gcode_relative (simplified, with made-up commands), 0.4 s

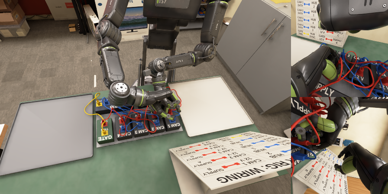R 609 18 170, 49 73 -48, -77 62 15, 13, tips 15 27 124, 15 67 125, 6 43 74, -10 41 66, -22 39 59. L 567 -47 62, 52 -35 -78, -61 -79 -4, 2, tips 18 -34 107, 18 -57 108, 6 -46 63, -10 -43 56, -22 -42 51. Base. Camera 856 -102 625, -57 1 -82, -6 100 5

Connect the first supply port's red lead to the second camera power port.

T1 G91 G1 X0.0 Y0.0 Z0.0 A0.0 B0.0 C0.0 S13.0
T2 G91 G1 X0.3 Y0.7 Z-3.6 A0.0 B0.0 C0.0 S0.5
